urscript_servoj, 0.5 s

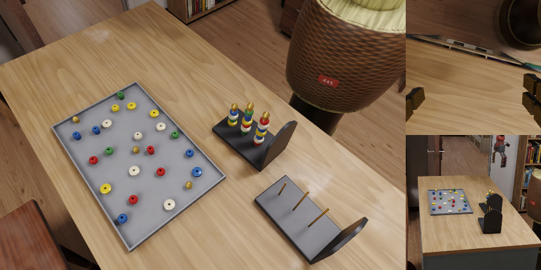R joints 71 10 33 99 0 37 -71, 195 -483 198, 0 0 -100, 0 100 0, 132. Torso joints 335. Base. Camera 920 12 668, -46 -31 -83, -55 84 0
servoj([1.2430, 0.1776, 0.5757, 1.7355, -0.0007, 0.6519, -1.2427])
rq_move(0)
set_torso([0.335])
set_base([0.000, 0.000, 0.0000])

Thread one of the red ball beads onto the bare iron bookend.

servoj([1.2437, 0.1671, 0.5738, 1.7340, -0.0009, 0.6660, -1.2431])
set_torso([0.292])
